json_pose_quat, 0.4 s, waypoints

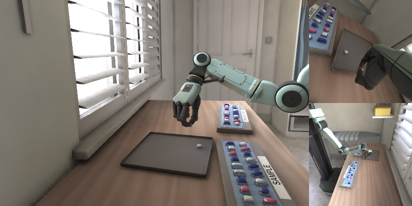R 673 6 52, 1 0 -100, 39 92 0, 3, tips 22 39 129, 25 69 131, 8 53 81, -13 50 72. Base. Camera 534 831 333, 31 -93 -22, -95 -31 -3
{"arm": {"position": [0.673, 0.006, 0.052], "rotation": [0.002, 0.198, 0.980, 0.001], "gripper": 0.003, "thumb": [0.022, 0.039, 0.129], "index": [0.025, 0.069, 0.131], "middle": [0.008, 0.053, 0.081], "ring": [-0.013, 0.050, 0.072]}, "base": [0.000, 0.000, 0.000]}

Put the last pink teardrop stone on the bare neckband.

{"arm": {"position": [0.655, -0.036, 0.051], "rotation": [0.001, 0.345, 0.939, -0.002], "gripper": 0.001, "thumb": [0.023, 0.042, 0.128], "index": [0.025, 0.066, 0.130], "middle": [0.008, 0.053, 0.080]}}
